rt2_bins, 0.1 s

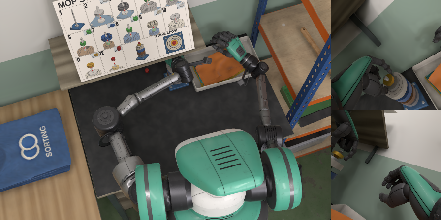R 710 -119 134, 62 71 -34, 27 21 94, 20, tips 15 29 124, 21 64 125, 4 65 125, -12 64 122, -28 67 109. L 629 58 172, 24 5 -97, -94 -22 -25, 15, tips -1 -26 124, 31 -67 125, 7 -44 70, -10 -41 63, -22 -40 57. Base. Camera -278 143 1709, 41 -1 -91, -12 -99 -4

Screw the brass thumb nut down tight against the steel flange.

0 128 128 128 128 128 128 201 128 128 128 128 128 128 128 128 128 128 128 128 128 128 128 128 128 128 128 128 128 192 131 128 128 125 128 128 128 128 128 128 128 128 128 128 128 128 128 128
